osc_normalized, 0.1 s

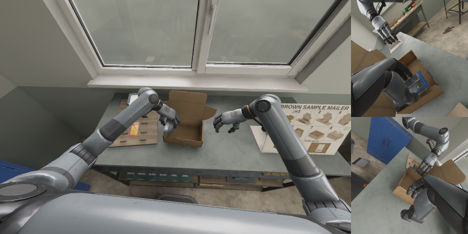R 464 -214 1028, 0 -1 -100, 10 99 -1, 44, tips 17 17 123, 26 77 125, 6 77 125, -15 77 121. L 508 76 979, -1 1 -100, 6 100 0, 46, tips 17 -16 123, 26 -79 125, 6 -80 125, -15 -75 121. Base. Head 5 52. Camera 126 6 1545, 61 5 -79, 9 -100 0

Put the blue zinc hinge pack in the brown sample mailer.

[0.000, 0.000, 0.000, 0.000, 0.000, 0.000, 0.08, 0.000, 0.000, 0.000, 0.000, 0.000, 0.000, 0.000, 0.000, 0.000, 0.000, 0.000, 0.000, -0.005, -0.159, -0.004, 0.000, 0.000, 0.000, 0.34, 0.000, 0.000, 0.000, 0.000, 0.000, 0.000, 0.000, 0.000, 0.000, 0.000, 0.000, 0.000, 0.000, 0.000, 0.000, 0.000, 0.000]
